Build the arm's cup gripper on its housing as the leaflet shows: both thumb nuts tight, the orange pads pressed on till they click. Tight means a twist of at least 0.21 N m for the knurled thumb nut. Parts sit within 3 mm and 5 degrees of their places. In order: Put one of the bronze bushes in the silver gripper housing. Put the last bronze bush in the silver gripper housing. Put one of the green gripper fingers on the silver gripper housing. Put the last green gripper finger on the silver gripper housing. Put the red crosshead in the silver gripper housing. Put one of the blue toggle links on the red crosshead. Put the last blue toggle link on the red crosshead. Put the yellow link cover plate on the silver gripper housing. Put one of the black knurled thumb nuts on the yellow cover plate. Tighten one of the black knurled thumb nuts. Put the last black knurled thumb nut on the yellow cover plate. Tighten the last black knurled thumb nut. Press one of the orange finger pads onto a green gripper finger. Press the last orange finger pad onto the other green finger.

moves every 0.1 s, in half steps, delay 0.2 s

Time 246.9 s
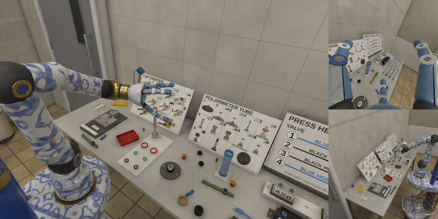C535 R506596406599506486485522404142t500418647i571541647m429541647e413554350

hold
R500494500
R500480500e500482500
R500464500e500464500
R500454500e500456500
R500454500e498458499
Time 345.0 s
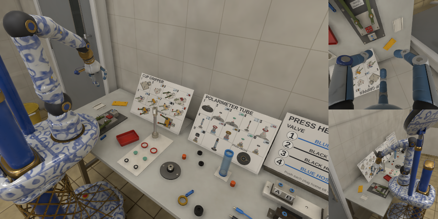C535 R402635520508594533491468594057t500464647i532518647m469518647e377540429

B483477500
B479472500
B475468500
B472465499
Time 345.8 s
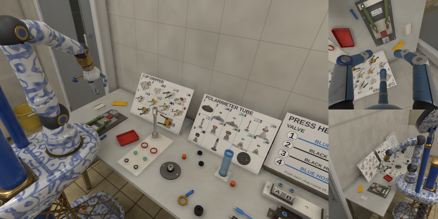C535 R409635494508594533491468594057t500464647i532518647m469518647e384540404

R499500502 B478472500
B482477500
B488484500
B493491500
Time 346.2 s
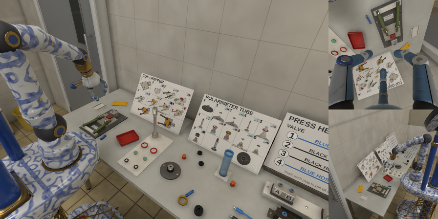C535 R414635476508594533491468594057t500464647i532518647m469518647e389540384

hold
hold
hold
hold
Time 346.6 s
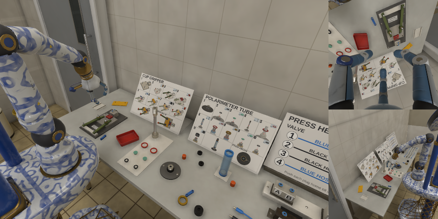C535 R415635472508594533491468594057t500464647i532518647m469518647e389540381

hold
R499512502498496499500t500506500i495497500m505497500
R500528506499492497500t500512500i490495500m510494500
R500554513497486497500t500512500i490494500m510494500
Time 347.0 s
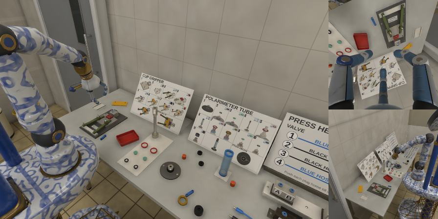C535 R415636472508594533490468594055t500465647i531518647m469518647e390540382

R498576516494478494500t500504499i496498499m504498499
R497598520493470491500t500513495i483490493m516491493
R495610520493462491500t500502500i497498500m503498500
R493616514490452492500t500509497i490494496m510494496
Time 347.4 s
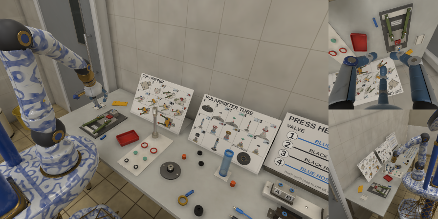C535 R415652476507595530474473593032t500476646i521512645m479512645e397540396

R493616508488444492500t500496502i505503503m495503503
R490614499482438496500m497502502
R486610491479436499500i505503503m495503503
R486600485478442503500t500498501
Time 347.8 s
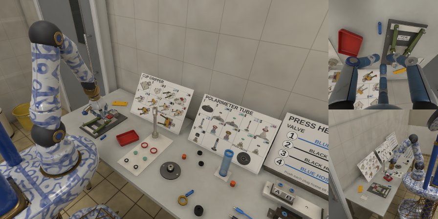C535 R413677477501598521439484577024t500479645i517510645m483510645e408547420

R485588482479450505500
R488566485485464505500
R492544493492478504500
R497522497
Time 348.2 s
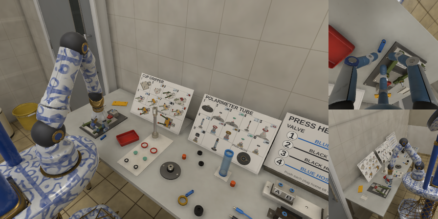C535 R410695474494600507416491554029t500477646i519511646m481511646e417557434

hold
R500500500
R500500500
hold
hold
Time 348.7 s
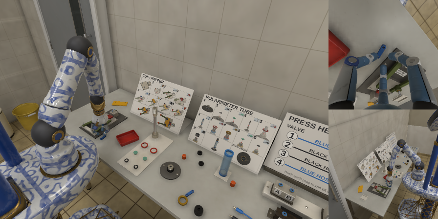C535 R409699474492600504413491548029t500477646i519511647m481511646e420562439

hold
R501502498
R501508498
R501516496
R499522496
R499524497
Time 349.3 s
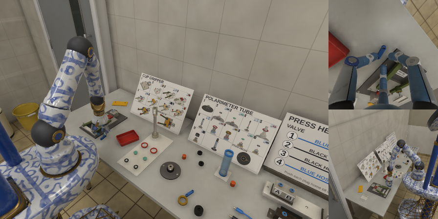C535 R409700474492600504413491548029t500477646i519511647m481511646e420563440

R500522500
R500516500
R500510500
hold
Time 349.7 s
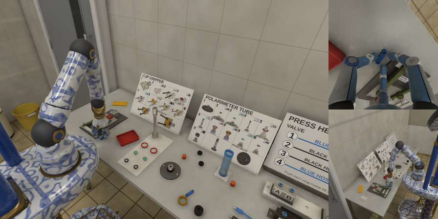C535 R409705473492600504413491548029t500477646i519511647m481511646e420566443

hold
Rt500502500i498499500m502499500
R500502500t500508500i493496500m507496500
R500504500t500509500i492496500
Rt500503499i495497498m505497498
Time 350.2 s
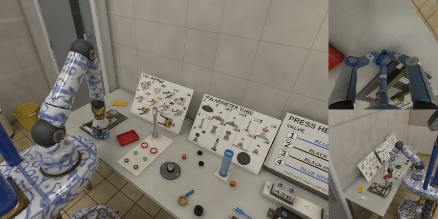C535 R409706473493600504413491549028t500478646i519511647m481511647e419567445

Rt500504497i492495495m508495495
Rt500507496i490493493m511493493
hold
Ri494495497m506495497
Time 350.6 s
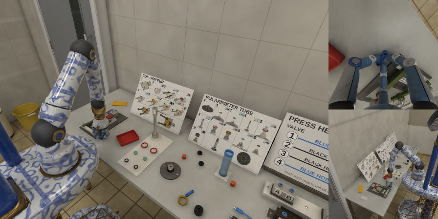C535 R409706473493600504413491548015t500483645i512508645m488508645e419567445

R500502500
hold
hold
R500496500
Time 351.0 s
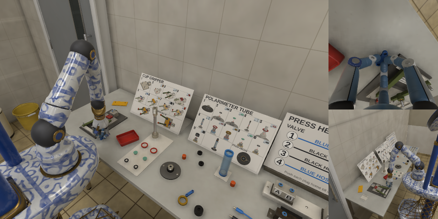C535 R409706473492600504413491548007t500484645i507506643m493506643e419567445

R500488500500502500500
R504470508504508499500t500508497i495495497m504495497
R507452517510518497500
R510434531517530495500
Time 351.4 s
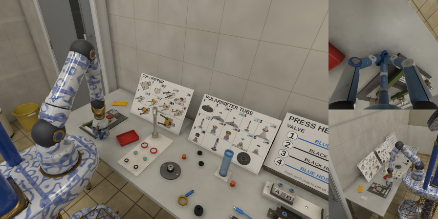C535 R409705473492600505413491549007t500485645i507506643m493506643e419566444

R511424548522540493500
R506430566525546496500
R499444582525548500500
R488462593521548507500
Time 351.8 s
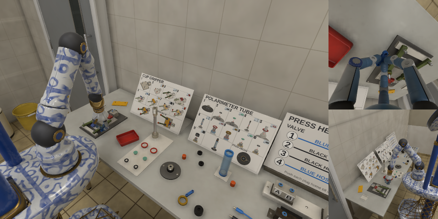C535 R411690482499598519427486567007t500486645i507507644m493507643e410555434

R479480601514546514500
R475502601510544520500
R474518597507540524500
R478530581503534520500
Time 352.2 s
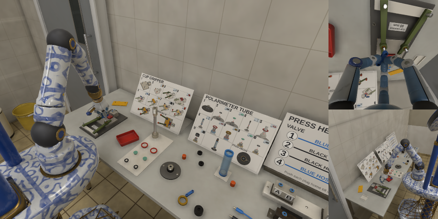C535 R408683503501595531457472586006t500486645i506507644m493507643e405558439

R483538560503528516500
R490536535502518511500
R495528515502510507500
R499516504
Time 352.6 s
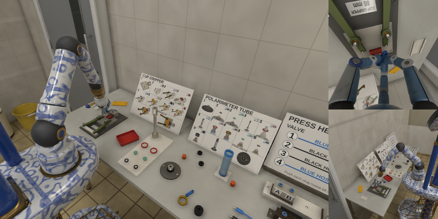C535 R404690519496594533483466593006t500486645i506507644m493507643e406567449

R500506500500500500500
hold
hold
R501500498
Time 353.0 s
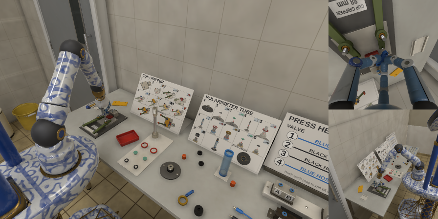C535 R403693520495594534486466593006t500486645i506507644m493507643e407569450

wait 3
R500502500
R500506500500498500500
R499510502497498501500
R499512502497498501500
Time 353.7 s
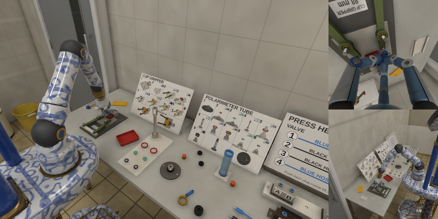C535 R403693520495594534485466593006t500486645i506507644m493507643e407569450

R499514502498498499500
R498514499498498499500
R498514499
R500512500
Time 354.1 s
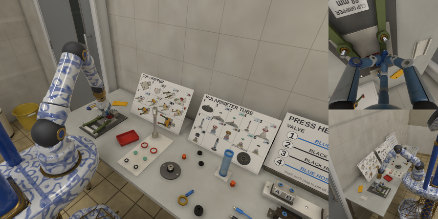C535 R403696520494595532484468593006t500486645i506507644m493507643e407571452

R502508501
R500504500
hold
hold
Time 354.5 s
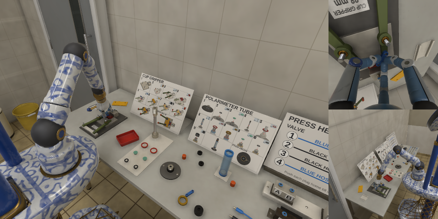C535 R403698520494595531484468593006t500486645i506507644m493507643e408573453

hold
Rt500505498i497495498m503495498
R500502500t500501500i503498500m498498500
Rt500495501i509502502m491502502
Rt500494502i511503503m489503503
Rt500494501i511503503m489504503
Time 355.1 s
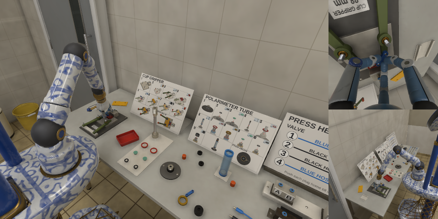C535 R403698520494595532484468593007t500485645i507507644m493507644e408573453

Ri509503503m491503503
Rt500499500i505502501m497501501
R501496498t500495500i505503500m496502500
R501492496t500496500i502502499m496503500
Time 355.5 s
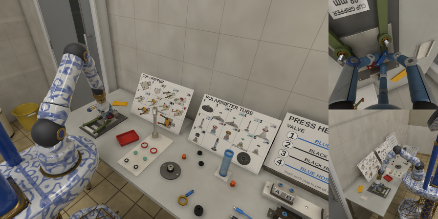C535 R403699520494595531484468593025t500479646i518510647m482510647e408573454

R502482494m497502500
R503470491
R509460480501498498500
R520456467501498496500
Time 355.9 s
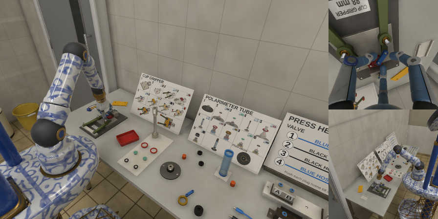C535 R403697519494595532484468593034t500475646i521513646m478513647e408571452

R536456451500498494500
R557462435500498487500
R571470423499496485500
R579478415496496482500
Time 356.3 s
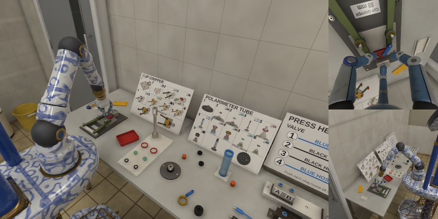C535 R408688512496595532482468593034t500475646i522513646m478513647e409563444

R584484411493496483500
R586488412493496485500
R587490410492494487500
R587492410491494488500
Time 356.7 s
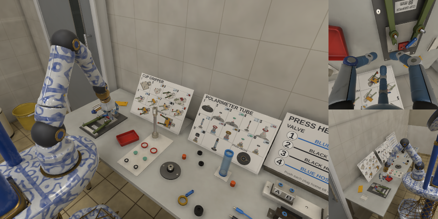C535 R424683495507595531475471593034t500475646i522513646m478513647e410555433

R587494410491496488500
R587496410491496488500
R584498411491494490500
R585498409491494490500
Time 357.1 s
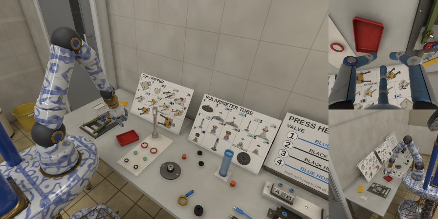C535 R446681473515595526469479593034t500475646i522513646m478513647e418550420

R587498410489496490500
R584498411489496490500
R584498411489496490500
R585500409490496492500
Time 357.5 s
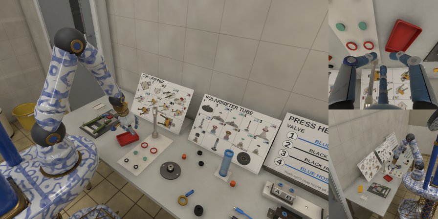C535 R462681456520596522464487592034t500475646i522513646m478513647e424549413

R587502410490494492500
R586502412488494492500
R584504411488496492500
R586506412488496492500
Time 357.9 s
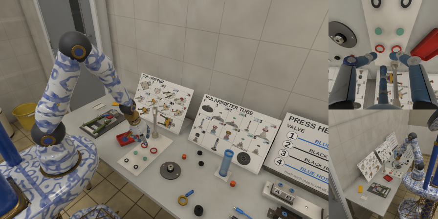C535 R483681434526595515459497591034t500475646i522513646m478513647e434551401

R586510412490496492500
R586512412489494494500
R586516412491494497500
R586522414491494501500
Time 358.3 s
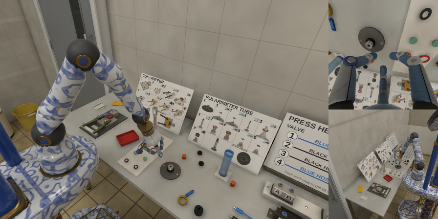C535 R501683415530595508456506589034t500475646i522513646m478513647e444556391

R585528415493494513500e559558423
R587532416496492524500
R582538423499492532500
R575544433504494535500
